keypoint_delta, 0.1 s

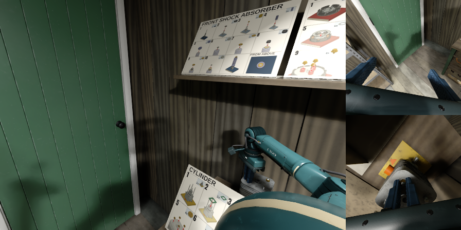R 328 462 564, 0 100 0, -14 0 99, 12. L -468 195 -46, -20 53 83, 91 41 -5, 110. Base. Head -50 17. Camera 693, 0 29 96, 100 0 0

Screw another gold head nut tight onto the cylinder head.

R500500500489500513510500488 L500500500 B500500500
